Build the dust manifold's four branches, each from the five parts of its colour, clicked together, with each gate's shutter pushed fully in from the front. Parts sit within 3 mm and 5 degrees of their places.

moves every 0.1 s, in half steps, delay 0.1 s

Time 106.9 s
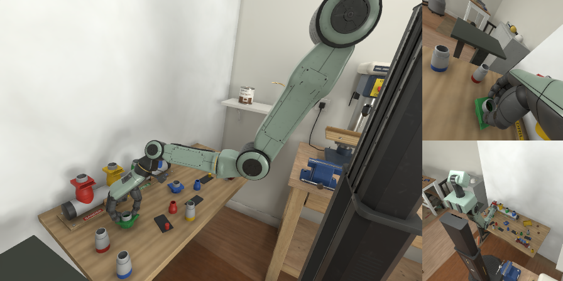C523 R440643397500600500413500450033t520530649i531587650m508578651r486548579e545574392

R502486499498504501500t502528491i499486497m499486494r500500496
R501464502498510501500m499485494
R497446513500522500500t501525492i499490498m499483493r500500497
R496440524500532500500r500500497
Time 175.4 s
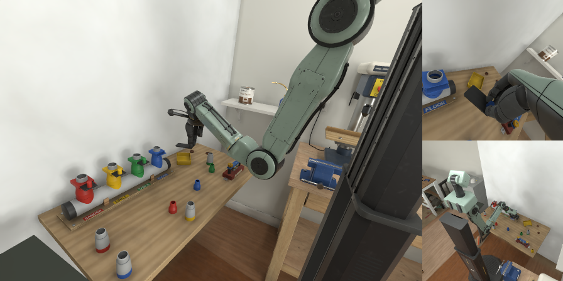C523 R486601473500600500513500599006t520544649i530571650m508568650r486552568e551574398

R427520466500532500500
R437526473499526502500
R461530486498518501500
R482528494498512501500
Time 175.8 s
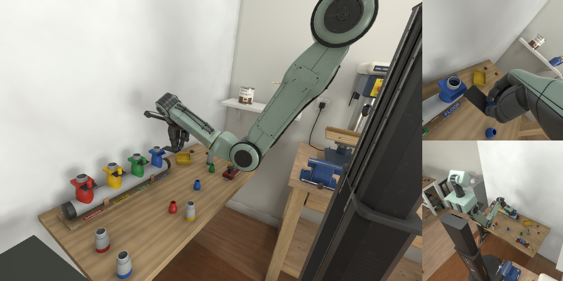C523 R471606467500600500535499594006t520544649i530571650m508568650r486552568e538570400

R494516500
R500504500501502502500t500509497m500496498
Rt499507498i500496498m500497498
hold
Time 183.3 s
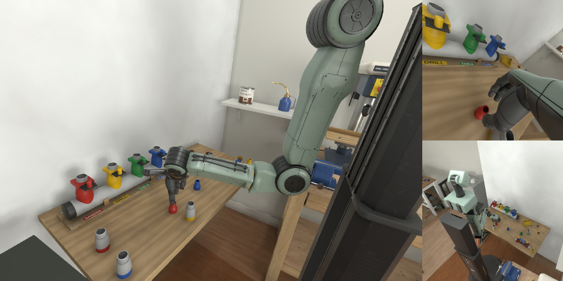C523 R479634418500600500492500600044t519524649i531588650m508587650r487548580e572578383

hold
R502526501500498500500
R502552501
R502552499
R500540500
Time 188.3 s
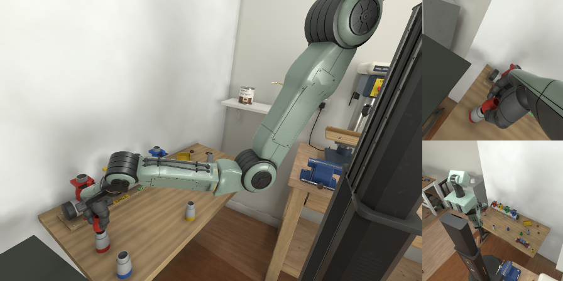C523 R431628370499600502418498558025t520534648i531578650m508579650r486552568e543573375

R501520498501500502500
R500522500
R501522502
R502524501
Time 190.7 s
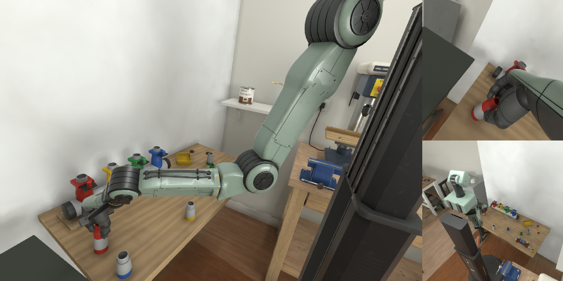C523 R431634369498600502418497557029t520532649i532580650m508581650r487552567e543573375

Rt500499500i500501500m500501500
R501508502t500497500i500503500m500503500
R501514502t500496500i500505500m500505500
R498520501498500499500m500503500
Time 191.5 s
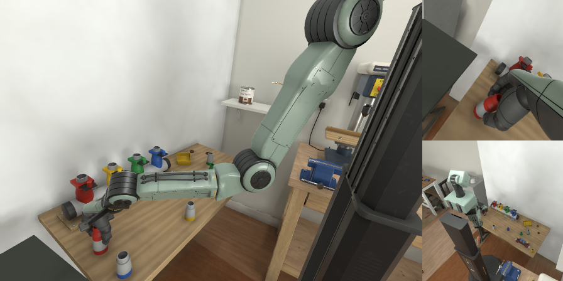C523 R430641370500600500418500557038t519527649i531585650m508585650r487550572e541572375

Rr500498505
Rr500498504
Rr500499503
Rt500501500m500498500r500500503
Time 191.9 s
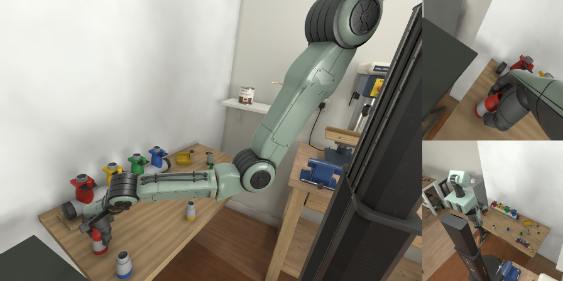C523 R430641370500600500418500557038t519527649i531584650m508585650r487548578e541572375

R497502497t500505500i500496500m500494500
R496504493
R496502493t500504500i500496500m500494500
Rt500498500i500501500m500494500
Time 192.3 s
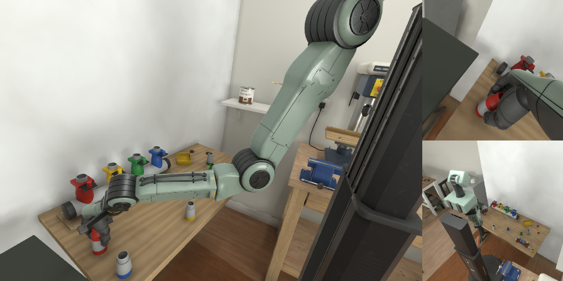C523 R430642369500600500418500557031t519530649i531582650m508579650r487548580e540572375

Rt501500500i500501500m500499500
Rt501511498i499496499m500496498r500500498
Rt502520495i499491498m500494496r500500496
R501498502t501513497i499494499m500495498
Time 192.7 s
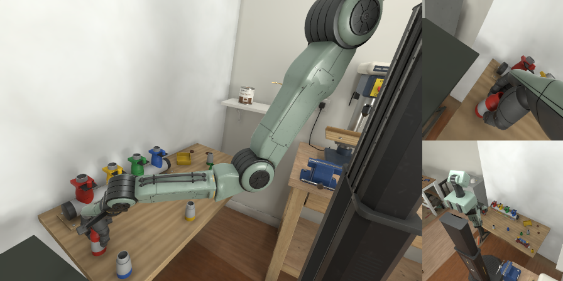C523 R430642368500600500418500557029t520532648i531582650m508578650r487549578e540572375

R501478502t501514497i499493499m499494498r500500496
R497454503t501516496i499491498m499492497r500500497
R489432513t501517496r500500497
R479418524t501518495i499490498m500492497r500501497
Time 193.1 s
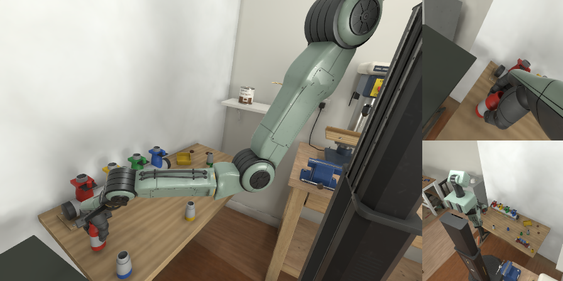C523 R429633370500600500418500557028t519533648i531582650m508577649r487549573e540572375

R471414532t502521494i499489497m500491497r500501497
R465418540t502523493i498487497m500490496r500501497
R464424545t503524492i498487496m500489495r500501497
R461426548
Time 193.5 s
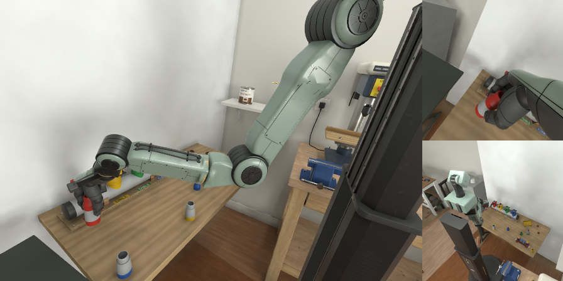C523 R422614378500600500418500557027t519533648i531582650m508577650r487550569e534570377

R459430550r500501498
R456432553
R453436556
R451442558
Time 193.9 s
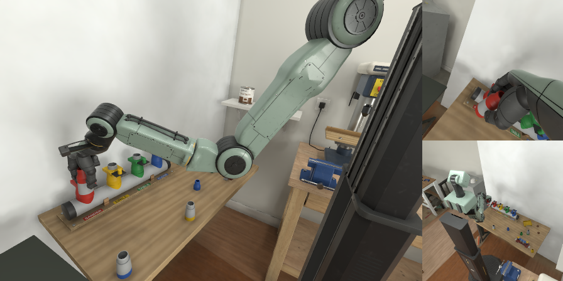C523 R412600390500600500418500557027t519534648i531582650m508577649r487551567e523564380

R448452561
R447462564
R450486561
R458510551
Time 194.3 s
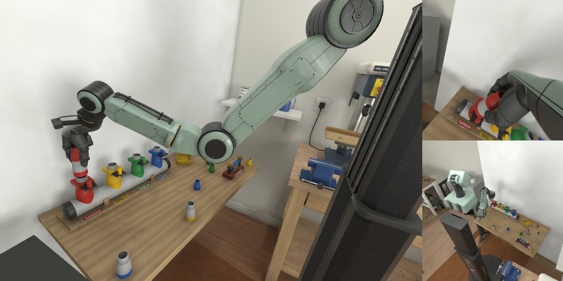C523 R401592404501600500418501557027t519534648i531582650m508577649r487551567e511556386

R475524531
R491526513
R499518502
hold
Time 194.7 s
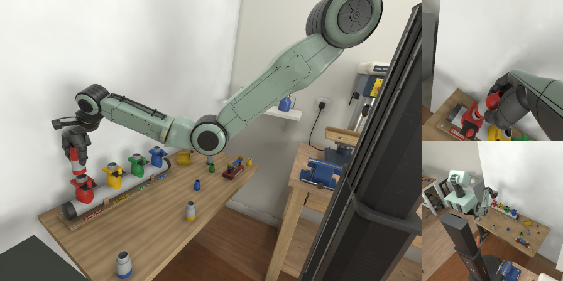C523 R397597408500600500418500557027t519534648i531582650m508577649r487551567e509554388

hold
hold
R506506500501500504500
R510512499502500506500
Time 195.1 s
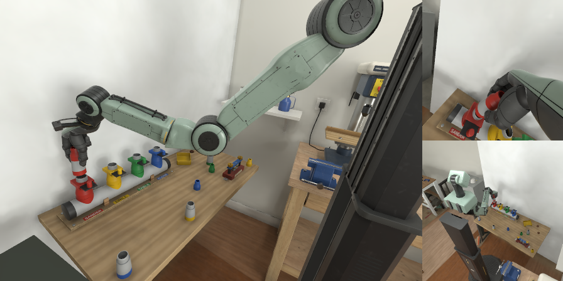C523 R397597408499600500418499557027t519534648i531582650m508577649r487551567e510555388

R508514500
R502512499
R500514500
R500518500
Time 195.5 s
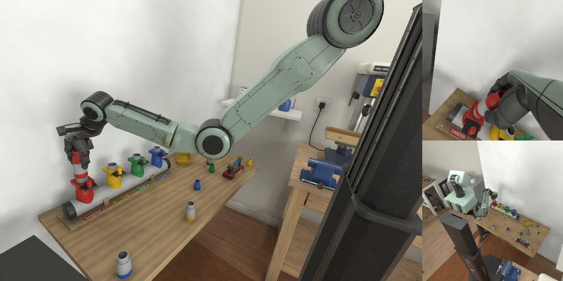C523 R398600408497600501418498557027t519534648i531582650m508577649r487551567e512557388

R500518500
R502520499
R502524499
R502526501
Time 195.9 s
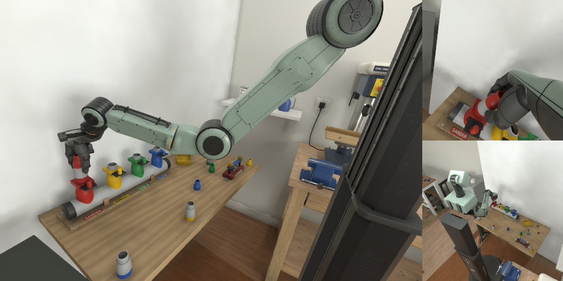C523 R398604408497600501418497557027t518533648i531581650m508577649r487551567e512557388

R504534499499500498500
R506544498t504524493i498487496m499489496r500501500
R506542498i498488497
R506538498500500494500
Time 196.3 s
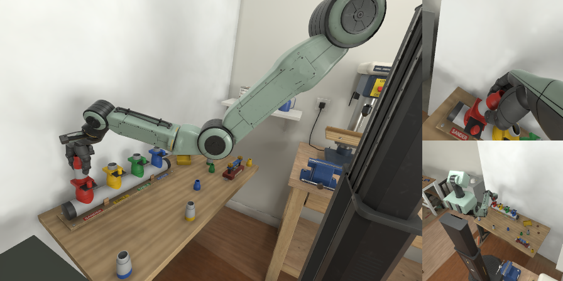C523 R398605408496600501418496557027t518534647i531582649m507578649r487552567e513557388

R504526499
R502514499499500496500
R500506500
R500500500
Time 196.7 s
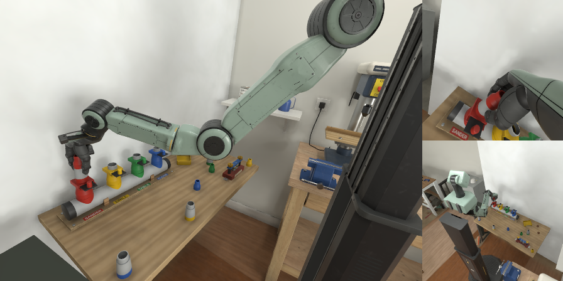C523 R398605408497600501418497557027t518534647i531582649m507577649r487552567e512557388

R500496500
R500494500500500500500
hold
hold
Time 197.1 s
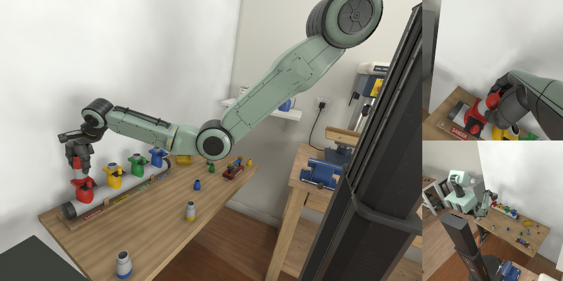C523 R398605408497600501418497557027t518533648i531583650m507577649r487552567e513557388

R500498500t501512497i499493499m500494498
R500500500t499500500i500499500m500499500
Rt500499500i500501500m500501500
hold
Rt501500500i500501500m500501500
Ri500501500m500502500
R500496500t500495500i500505500m500506500r500500501
R500488500t501492500i500507500m500511500r500498505
R500468500m501508500r500497508
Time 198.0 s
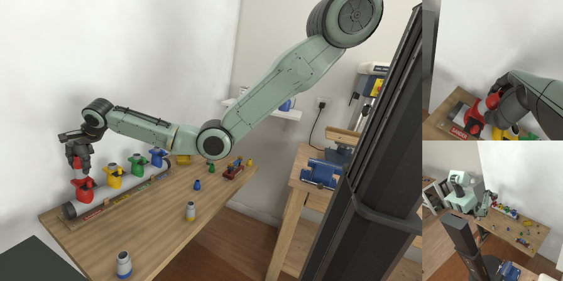C523 R398604408497600501418497557037t519529648i531587650m507583650r487552568e512557388

R500446500i500501500r500497508
R502420501r500499506
R510408506i499498500r500500504
R536424526
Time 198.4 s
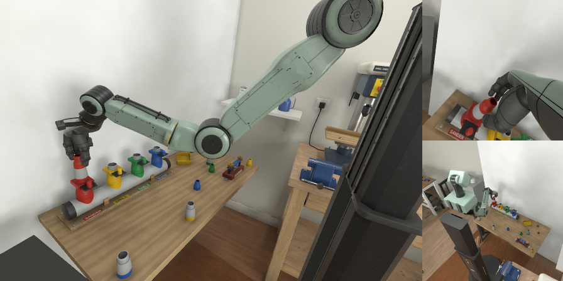C523 R399590408497600501418497557047t519524648i531590650m508589650r487548578e511556388

R566452547
R584478558499502498500r500500501
R591490563
R591500563
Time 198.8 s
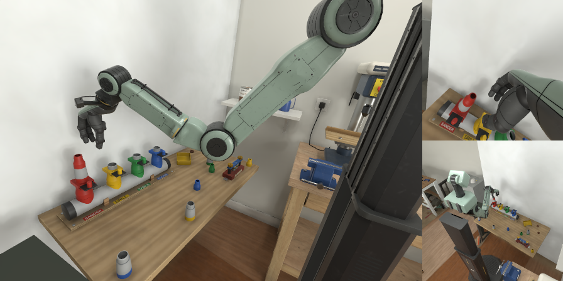C523 R413580419497600501419497558046t519523648i530589650m508589650r487549579e521562392

R589506563
R591510563
R591510563499502498500
R591512563
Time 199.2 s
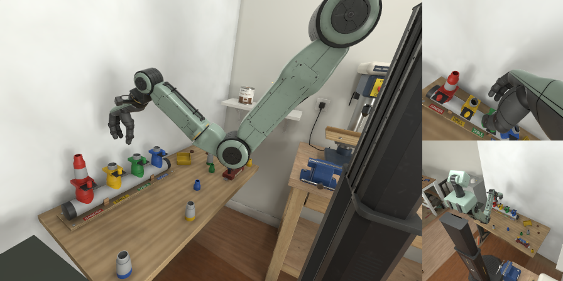C523 R433581432497600501419497558046t519523648i530589650m508589650r487549580e535569396

R589514561
R589516561501502498500
R589518561
R588518559499502498500
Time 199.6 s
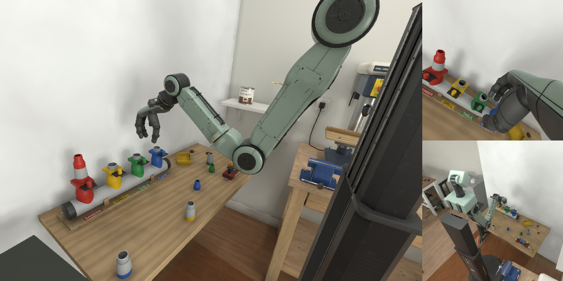C523 R453584446497600501420497559046t519523648i530589650m508589650r487549580e548574398

R588518559
R586520560499502498500
R586522560
R586522560501502498500
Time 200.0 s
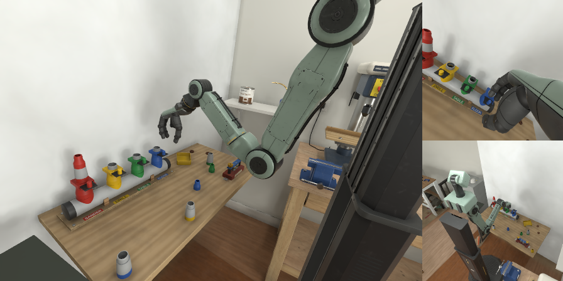C523 R473588459497600500420498560046t519523648i530589650m508589650r487549580e559576397

R588522559
R586524560
R586526560499502498500
R586526560
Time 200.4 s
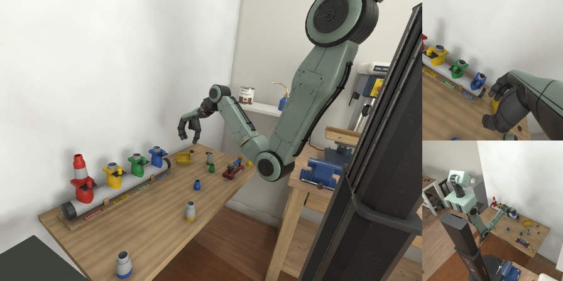C523 R492594472498600500421498561046t519523648i530589650m508589650r487549580e566577396

R586526558501502498500
R586528558
R586528558499502498500
R586528560
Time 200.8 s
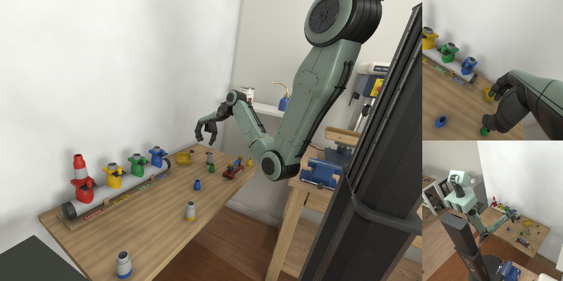C523 R512600485498600500421499562046t519523648i530589650m508589650r487549580e569577398

R584530558501502498500
R584532558
R584530558501502498500
R584532558
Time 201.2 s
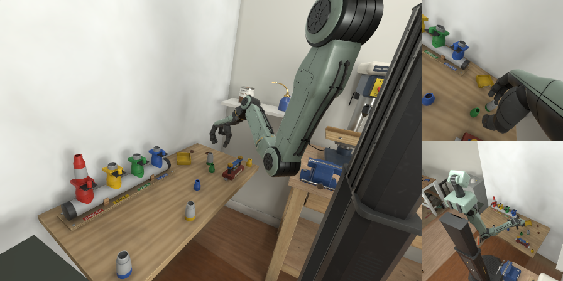C523 R531606498499600500422499562046t519523648i530589650m508589650r487549580e572576404

R583534557499502498500
R583536557
R584536558501502498500
R583538557
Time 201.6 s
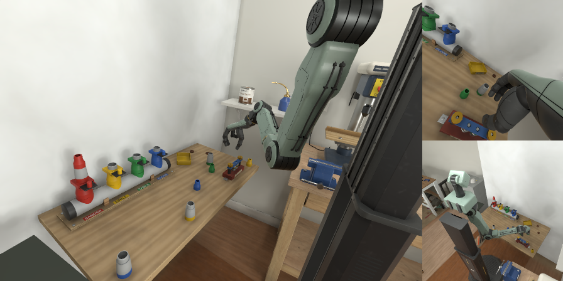C523 R549614511499600499422500563046t519523648i530589650m508589650r487549580e576574413

R581540555
R581542555502502499500
R578544554
R571546548501502498500
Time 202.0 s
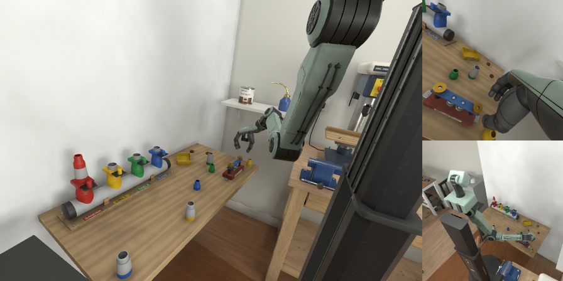C523 R568624523499600500423499564046t519523648i530589650m508589650r487549580e582569425

R556544539
R538538525
R520530513
R507518504
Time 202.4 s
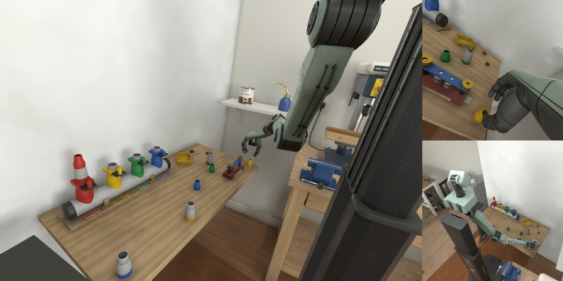C523 R579633531500600500423500564046t519523648i530589650m508589650r487549580e586565432

hold
hold
hold
hold
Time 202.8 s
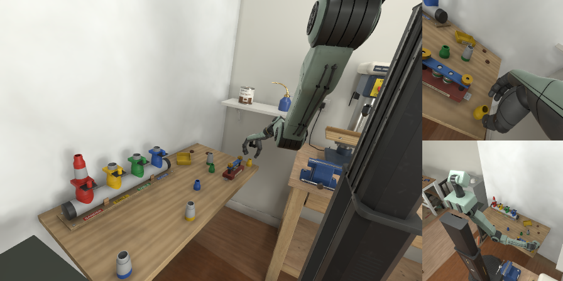C523 R579634531500600500423500564046t519523648i530589650m508589650r487549580e586565432

R500526500
R500552500t500507500i500496500m500497500r500500499
R500554500t500500501i500499500m500499500r500499500
R500542500t500505500i500497500m500497500r500500499
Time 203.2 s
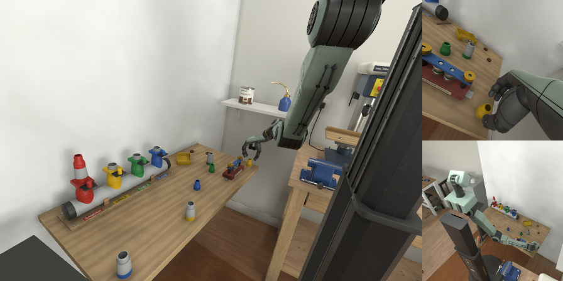C523 R579642531500600500423500564041t520527648i530587650m508587650r487549579e587564435

R500528500t500498500i500501500m500501500r500500501
R500518500
hold
hold
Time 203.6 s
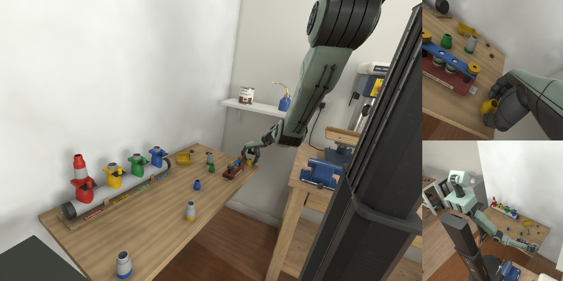C523 R579648531500600500423500564043t519525648i530587650m508588650r487548580e587563436

R500500500
hold
Rt500501500i500498500m500499500
R500502500t500505500i500495500m500495500
R500506500
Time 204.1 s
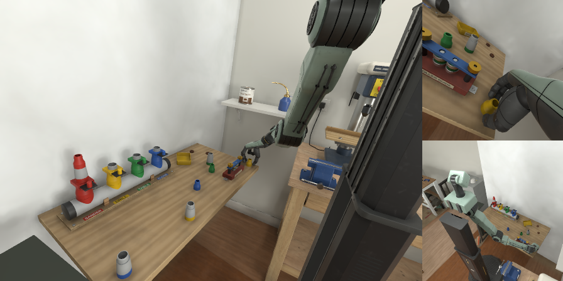C523 R579648531500600500423500564040t519526648i530585650m508586650r487548580e587563436

Ri500495500m500495500
Rt500503500i500495500m500495500
Rt500503500i500495500m500495500
R499500498t500499500i500499500m500495500
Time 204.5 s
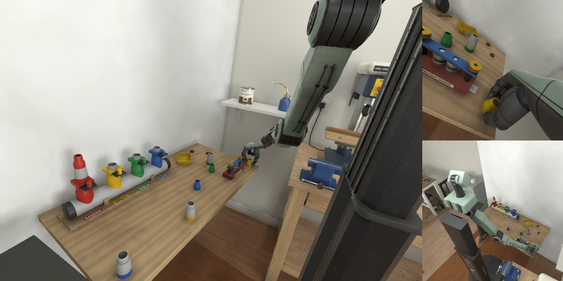C523 R579648531500600500423500564031t519530649i530580650m508580650r487548580e587562437

Rm500495500
Rt500506499i500496499m500498499r500500499
Rt501517497i499492498m500496498r500500496
Rt501518496i499492498
